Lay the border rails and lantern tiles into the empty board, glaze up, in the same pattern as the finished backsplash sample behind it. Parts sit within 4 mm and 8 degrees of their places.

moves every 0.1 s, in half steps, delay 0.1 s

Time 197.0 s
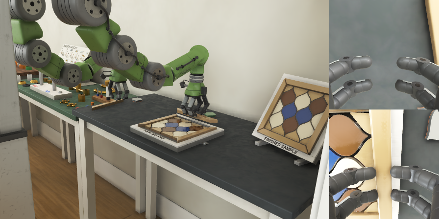C517 R534602571500600500572500569017t518483629i518516629m482516630r482484630e486548511 L444600626501600499442501581030t518523630i518477631m482476631r482524631e401559564

L436518578503466501500
L446522567503466501500
L456518553501470502500
L472510530501478502500
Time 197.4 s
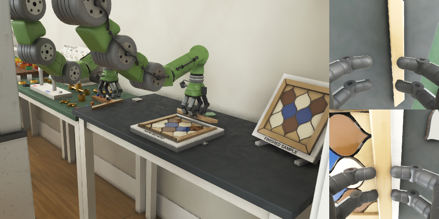C517 R534602571500600500572500569017t518483629i518516629m482516630r482484630e486548510 L431604642500600499424501564030t518523630i518477631m482476631r482524631e399558573

L485504514503488501500
hold
L498498497502498499500
hold
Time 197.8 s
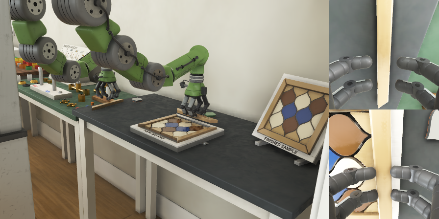C517 R534602571500600500572500569017t518483629i518516629m482516630r482484630e486548510 L428605645500600500419500558030t518523630i518477631m482476631r482524631e398558576

L501498497500500500500
hold
hold
hold
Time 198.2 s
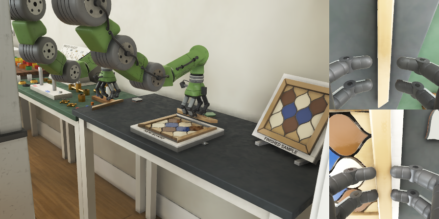C517 R534602571500600500572500569017t518483629i518516629m482516630r482484630e486548510 L428605645500600500418500558030t518523630i518477631m482476631r482524631e398558576

hold
R499498496 L499496496
R501498494 L500496493
hold
R499496496
L501498497
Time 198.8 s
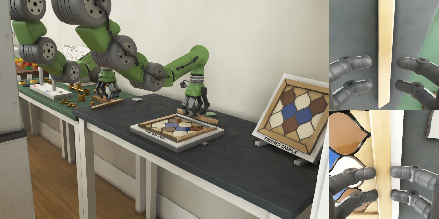C517 R535602570500600500572500569017t518483629i518516629m482516630r482484630e486548510 L428605645500600500418500558030t518523630i518477631m482476631r482524631e398558575

hold
hold
R499500498 L498504497
R500504500500502500500 L497510495
R500510500500504500500 L495516496
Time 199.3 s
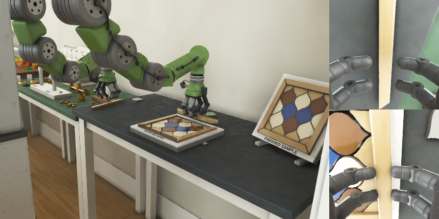C517 R535602570500600500573500569017t518483629i518516629m482516630r482484630e486548510 L429606645500600500418500558030t518523630i518477631m482476631r482524631e398558575

R500514500 L496520498
R501514497 L498524497
R501510497 L498522497
R501508497 L499516496
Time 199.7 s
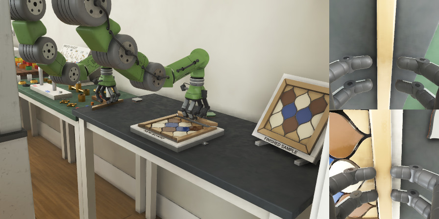C517 R535605571500600500574500568017t518483629i518516629m482516630r482484630e487548510 L428611644500600500419500558030t518523630i518477631m482476631r482524631e397560575

R498506497 L498510497
R496502493
R496500493
R497500495
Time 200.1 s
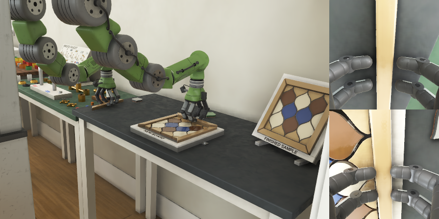C517 R535607570500600500574500568017t518483629i518516629m482516630r482484630e486549510 L428613644500600500418500558030t518523630i518477631m482476631r482524631e397561574

R498504497 L501498497
R499506498
hold
R501500497
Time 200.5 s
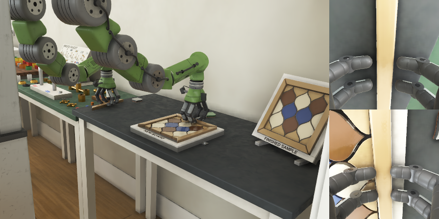C517 R535608570500600500574500568017t518483629i518516629m482516630r482484630e486549510 L428613644500600500418500558030t518523630i518477631m482476631r482524631e397561574

hold
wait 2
Rt500506497i499491496m500490495r499510496 Lt500495500i500504500m500504500r500496500
Rt500501499i500498499m500497499r500503499 Lt500494500i500505500m500505500r500495500
Rt500499500i500501500m500501500r500499500 Li500505500m500505500r500495500
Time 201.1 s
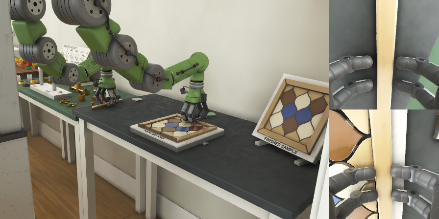C517 R535608570500600500574500568017t518483629i518516630m482516630r482484630e486549510 L428613644500600500418500558026t518521631i518478631m482478631r482522631e397561574

Rt500498500i500502500r500499500 Lt500497500i500505500m500505500r500495500
Rt500498500i500502500m500502500r500498500 Lt500503500i500505500m500505500r500495500
Rt500497500i500503500m500503500r500498500 Li500500499m500505500r500495500
Rt500498500i500502500r500498499 Lt500499499i500504498m500504498r500496498
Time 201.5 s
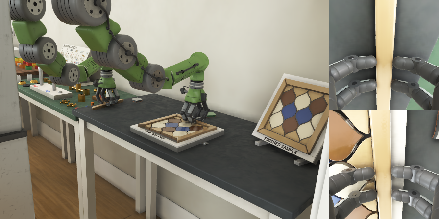C517 R535608570500600500574500568021t518481629i518518630m482518630r482481631e486549510 L428613644500600500418500558020t518519631i518483631m482483631r482518631e397561574

Ri500502500r500498499 Lt500493497i500510494m500510494r500490494
Rt500500501i500502500r500498500 Lt500489494i500516491m500516490r500484490
Rt501500501m500501500 Lr500483490
Lr500484491
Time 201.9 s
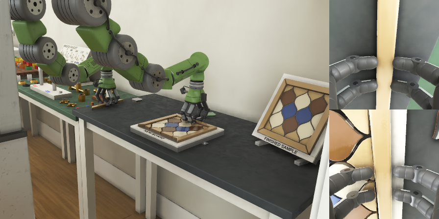C517 R535608570500600500574500568025t518479630i518520630m482520630r482479630e486549510 L428613644500600500418500558017t518517629i518485629m482484630r482517630e397561574

R498498497 Lt500492496
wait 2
R499486496 L499484498
R499472496 L499470496500502500500
R505460485 L506454487500510500500
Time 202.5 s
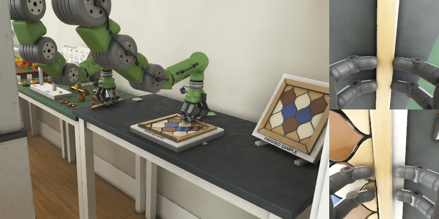C517 R535608570500600500574500568026t519479630i518521630m482521630r482479630e486549510 L428613644500600500418500558017t518517629i518484629m482484630r482517630e397560574

R508458468 L516446473500518500500
R517470446 L529448453500528500500
R524488424 L540458433500534500500
R531498408 L548474421500538500500
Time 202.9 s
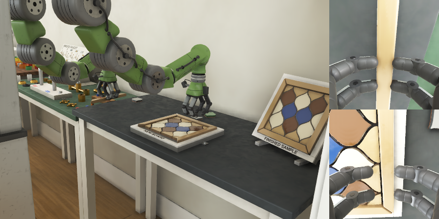C517 R537600565501600500574499568026t519479630i518521630m482521630r482479630e486551507 L431603639500600500426500568017t518517629i518484629m482484630r482517630e398559572

R535498400 L555486412500538500500
R536500398 L555496409498538501500
R536500398 L555498409498538501500
R536500398 L553498410500538500500
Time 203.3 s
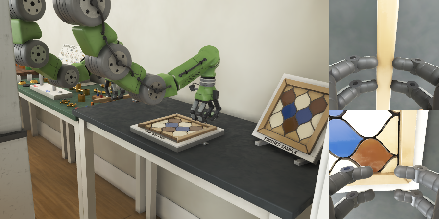C517 R544600545500600501574499568026t519479630i518521630m482521630r482479630e487556495 L442600622500600500447500585017t518517629i518484629m482484630r482517630e399560562

R534498399 L553498410499538498500
R534498399 L553498410499538498500
R534498399e506504477 L553498410497538499500e507488467
R534498399e508504480 L553498410498538501500e508484468
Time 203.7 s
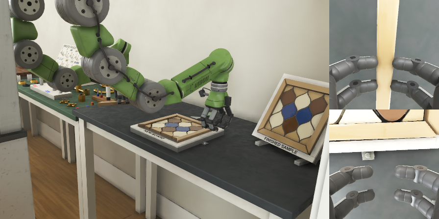C517 R551600524500600501574500568026t519479630i518521630m482521630r482479630e488559485 L454600603500600501473499596017t518517629i518484629m482484630r482517630e400562552

R532500400 L555498412500538500500
R527500413 L553500413499536498500
R521498434 L552498411499536498500
R513498461 L552498411499538498500
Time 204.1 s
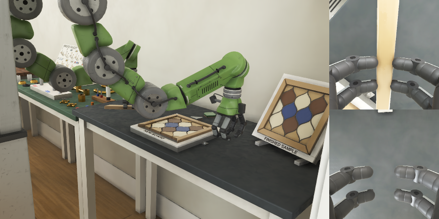C517 R559600504500600501574500568026t519479630i518521630m482521630r482479630e490560477 L466600584500600501500499600017t518517629i518484629m482484630r482517630e402560546

R506498480 L552498411499538498500
L553498413497538499500
L553496413497538499500
L553496413499538498500
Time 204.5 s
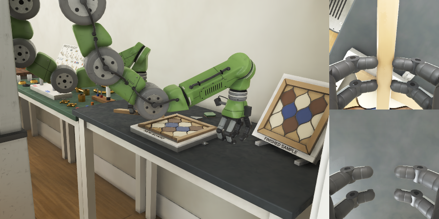C517 R561600498500600500574500568026t519479630i518521630m482521630r482479630e490560475 L477600566500600500528500596017t518517629i518484629m482484630r482517630e407559542

L550498412499538498500
L552498411499538498500
L549498415499536498500
L543500427499534498500
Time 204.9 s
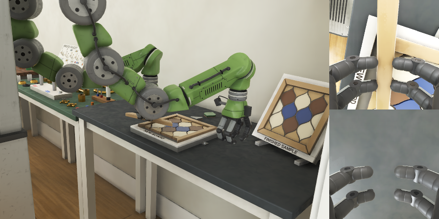C517 R561600498500600500574500568026t519479630i518521630m482521630r482479630e490560475 L489600547499600500553500584017t518517629i518484629m482484630r482517630e415557537

L533504445499532498500
L520506465499524498500
L509504485499512498500
L501500494499506498500
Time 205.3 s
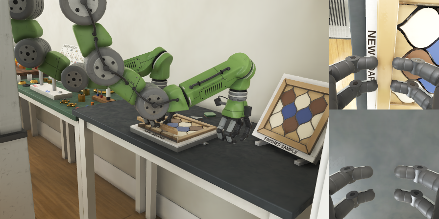C517 R561600498500600500574500568026t519479630i518521630m482521630r482479630e490560475 L497601534499600500571500570017t518517629i518484629m482484630r482517630e421555533

hold
hold
hold
hold
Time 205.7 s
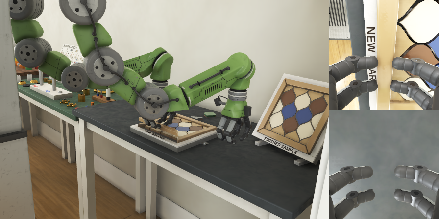C517 R561600498500600500574500568026t519479630i518521630m482521630r482479630e490560475 L497601534500600500573500569017t518517629i518484629m482484630r482517630e422555532

hold
R496498501 L495498503
hold
hold
R497496502
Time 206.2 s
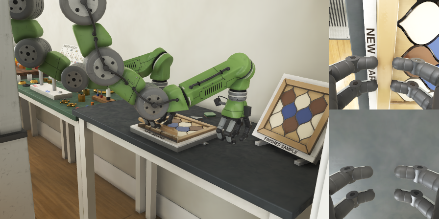C517 R561600498500600500574500568026t519479630i518521630m482521630r482479630e490560475 L497601534500600500573500569017t518517629i518484629m482484630r482517630e421555533

hold
hold
L496502501500498500500
L493504497
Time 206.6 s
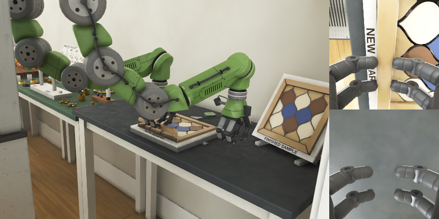C517 R561600498500600500574500568026t519479630i518521630m482521630r482479630e490560475 L497601534500600500573500569017t518517629i518484629m482484630r482517630e421555533

L491510497500498500500
L491514497500496500500
L494516499
L497514499t501491495i499515492m499515493r499485493
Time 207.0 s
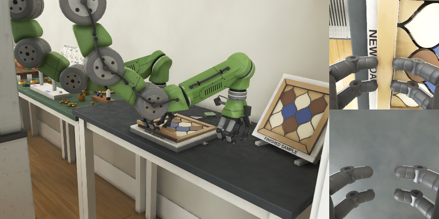C517 R561600498500600500574500568026t519479630i518521630m482521630r482479630e490560475 L496604533500600500571500570017t518517629i518484629m482484630r482517630e420557532

R497498499 L497512499
L497508499
L499502503
L502500506
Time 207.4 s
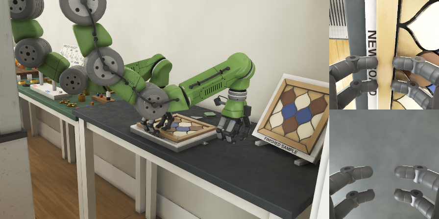C517 R561600498500600500574500568026t519479630i518521630m482521630r482479630e490560475 L496607533500600500571500570017t519517629i518484629m482484630r482517630e420558532

L502502506
L499504503
L497504499
L496504498r500484491
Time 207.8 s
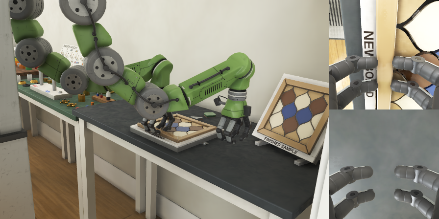C517 R561600498500600500574500568026t519479630i518521630m482521630r482479630e490560475 L497608534500600500571500570017t519517629i518484629m482484631r482517631e421558533

L496502498
hold
hold
Lt500495498i500509496m500508496r500491496
Lt500499500i500501500m500501500r500499500
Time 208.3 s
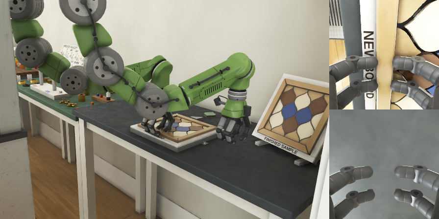C517 R561600498500600500574500568026t519479630i518521630m482521630r482479630e490560475 L497608534500600500571500570017t519517629i518484629m482484630r482517630e420558533

Lt500501500i500499500m500499500r500501500
Lt500502500i500498500m500499500r500501500
Lt500502499i500498499m500499499r500502500
L498500501t500503499i500498499m500498499r500503500
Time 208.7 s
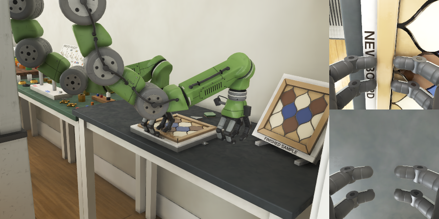C517 R561600498500600500574500568026t519479630i518521630m482521630r482479630e490560475 L497608534500600500571500570021t519519630i518482630m482482631r482518630e420558533

Lt500502500r500504501
Lt500501500
hold
Lr500503501
Lr500503501
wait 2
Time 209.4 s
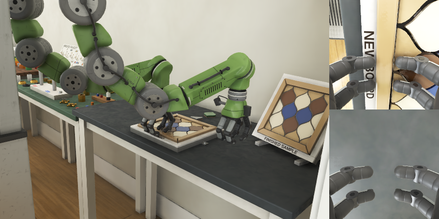C517 R561600498500600500574500568026t519479630i518521630m482521630r482479630e490560475 L497608534500600500571500570024t519521629i518481629m482480630r482521630e420558533

R505484490t500495500i500505500m500505500r500495500e513502501 L497488499t500504500i500494500m500494500r500508501e506508501
R515470476t500489500i500511500m500510500r500490500e513504498 L494474499t500510501i500488501m500488500r500515501e504502499
R528464455 L489456490r500511500
R537462443t500494500 L478446481t499506501r500505500
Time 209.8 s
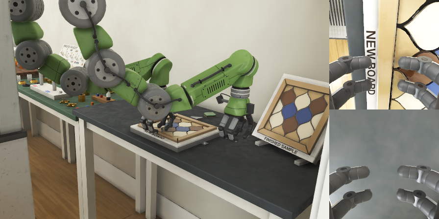C517 R563597495500600500574500568039t519472630i518527630m482527630r482473631e492560475 L496605534500600500571500571037t519527630i518474630m482473631r482530631e421559532

R537464440i500503500 L457452464t499503501
R531464449 L440460448r500498500
R520470468 L427468436
R507476486 L421470430
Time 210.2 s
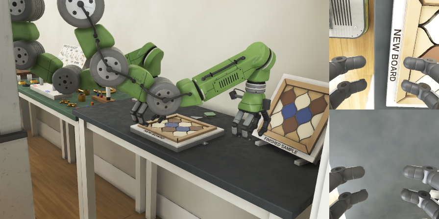C517 R571590484500600500574500568047t519468630i518532630m482531630r482469631e499555471 L487595525501600500571499570047t518532631i518469630m482468631r482532631e415557530

R499484496 L417472428
L418472429t500499500
R497498499 L429474439
L447478451
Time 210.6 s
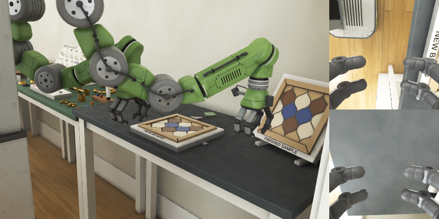C517 R572587483500600500574500568047t519468630i518532630m482531630r482469631e501552470 L471589511501600500571499570047t518532631i518469630m482468631r482531631e402556527

L465488468
L480496484
L491500494
hold
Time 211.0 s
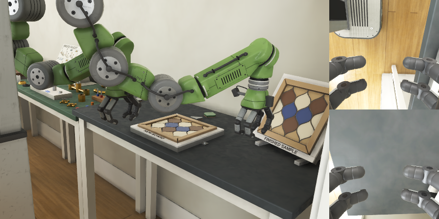C517 R572588482500600500574500568047t519468630i518532630m482531630r482469631e501552470 L465587505500600500571500570046t518531631i518469630m482468631r482531631e396553526

hold
hold
hold
hold
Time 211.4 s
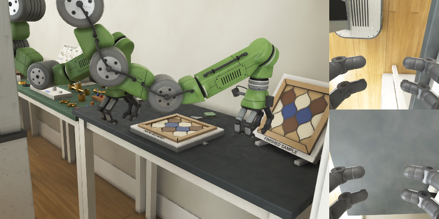C517 R572588482500600500574500568047t519468630i518532630m482531630r482469631e501552470 L465587505500600500571500570046t518531631i518469630m482468631r482531631e396553526

hold
hold
hold
hold
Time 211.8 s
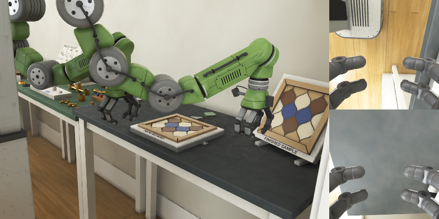C517 R572588482500600500574500568047t519468630i518532630m482531630r482469631e501552470 L465587505500600500571500570046t518531631i518469630m482468631r482531631e396553526

done
